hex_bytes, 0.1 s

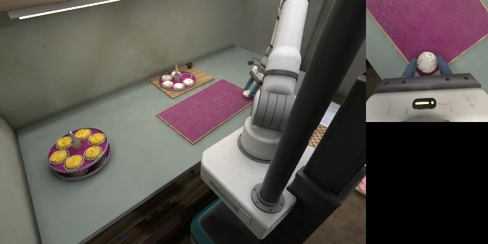R 324 630 932, -42 91 -6, -14 -1 99, 53. Base. Camera 1469, -3 67 74, 100 4 0

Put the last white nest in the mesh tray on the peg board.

8AF8877CD8008008008A4800800800
